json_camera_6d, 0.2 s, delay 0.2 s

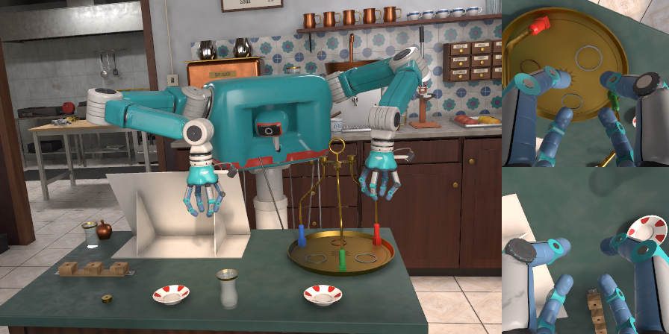R -123 117 1274, 6 98 19, -90 14 -42, 42, tips 0 -28 123, 28 0 123, 0 27 123, -27 0 123. L 357 77 1324, -2 98 22, 83 14 -54, 42, tips 0 27 123, 27 0 123, 0 -28 123, -28 0 123. Base. Camera 575, -7 -97 -22
{"right": {"position": [-0.123, 0.117, 1.274], "rotation": [0.438, 0.148, -0.887, -0.897, 0.139, -0.419], "gripper": 0.042, "thumb": [0.000, -0.028, 0.123], "index": [0.028, 0.000, 0.123], "middle": [0.000, 0.027, 0.123], "ring": [-0.027, 0.000, 0.123]}, "left": {"position": [0.357, 0.077, 1.324], "rotation": [0.556, -0.173, 0.813, 0.831, 0.136, -0.539], "gripper": 0.042, "thumb": [0.000, 0.027, 0.123], "index": [0.027, 0.000, 0.123], "middle": [0.000, -0.028, 0.123], "ring": [-0.028, 0.000, 0.123]}, "base": [0.000, 0.000, 0.000]}

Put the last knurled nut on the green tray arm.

{"right": {"position": [-0.195, 0.163, 1.253], "rotation": [0.182, 0.187, -0.965, -0.982, 0.091, -0.167], "gripper": 0.042, "thumb": [0.000, -0.028, 0.123], "index": [0.027, 0.000, 0.123], "middle": [0.000, 0.027, 0.123], "ring": [-0.027, 0.000, 0.123]}, "left": {"position": [0.349, 0.135, 1.314], "rotation": [0.543, -0.218, 0.811, 0.838, 0.085, -0.538], "gripper": 0.042, "thumb": [0.000, 0.027, 0.123], "index": [0.027, 0.000, 0.123], "middle": [0.000, -0.027, 0.123], "ring": [-0.028, 0.000, 0.123]}, "base": [0.000, 0.000, 0.000]}
